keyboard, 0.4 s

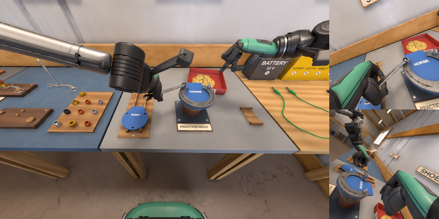R 209 190 373, -52 84 18, -79 -55 27, 0, tips 21 44 80, 17 47 124, 6 44 74, -10 40 67, -22 39 60. L -14 259 306, 26 95 15, 17 11 -98, 0, tips 17 -41 106, 20 -50 107, 6 -45 63, -10 -43 56, -22 -42 51. Base. Head 0 34. Camera 372, 0 73 68, 100 0 0

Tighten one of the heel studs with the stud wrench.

L> a1 f1 w3 k6 e3 l3 thumb -1 8 7 index -2 -8 7 ring 0 0 -1
